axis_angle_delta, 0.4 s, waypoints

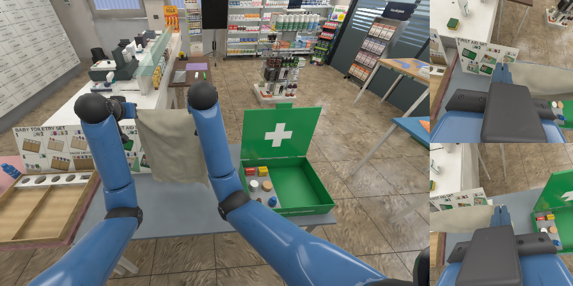R 680 -6 1297, 77 0 -64, 0 -100 0, 3. L 680 255 1296, 82 0 -58, 0 -100 0, 2. Base. Camera 113 -6 1649, 73 -6 -68, -8 -100 0

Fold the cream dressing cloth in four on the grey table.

right position: 0.0 0.0 0.0; gripper: 0.4
left position: 0.0 0.0 0.0; rotation: 0.91 0.32 -0.27 0.1; gripper: 0.0
base: 0.0 0.0 0.0
